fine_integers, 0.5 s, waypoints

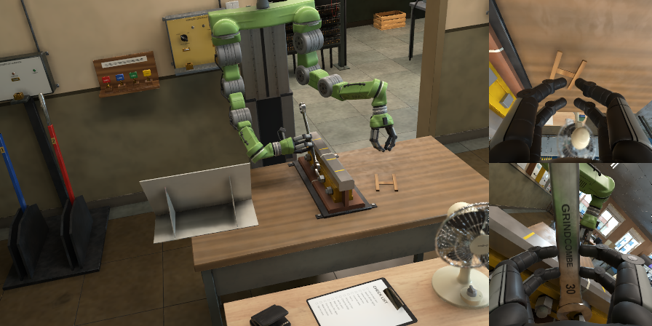R 505 83 182, -1 100 0, 76 1 65, 25, tips 18 -23 130, 18 18 129, -18 19 129, -18 -23 129. L 596 371 141, 34 0 -94, -1 100 0, 11, tips 18 14 147, 18 -14 147, -18 -14 146, -18 14 147. Base. Camera 2238 -388 1099, -87 8 -48, 16 98 -12
50537,8343,18156,-7703,-17090,-17051,2483,1804,-2261,12951,1842,1822,12932,-1842,1934,12920,-1842,-2263,12914,59623,37138,14093,-150,27920,27,1140,1816,1373,14657,1842,-1367,14651,-1842,-1361,14642,-1842,1365,14665,0,0,0

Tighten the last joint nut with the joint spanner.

54576,8360,16042,-7780,-17036,-16948,958,1816,-941,12257,1842,-70,11931,-1942,-261,11715,-1942,146,11554,59629,37151,14079,-150,27920,28,1123,1818,1380,14657,1842,-1365,14668,-1842,-1408,14622,-1842,1349,14664,-2,-6,-2
